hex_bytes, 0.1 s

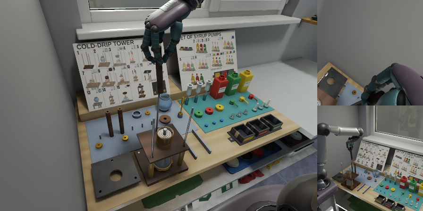R 15 181 418, -5 100 3, -90 -3 -43, 4, tips 16 37 122, 23 50 124, 6 62 126, -10 40 62, -21 38 54. Base. Camera 1383, 4 63 78, 100 -6 0

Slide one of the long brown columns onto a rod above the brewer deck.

803801823800800800FFF800800800800800800800800800800800800800800800800800800
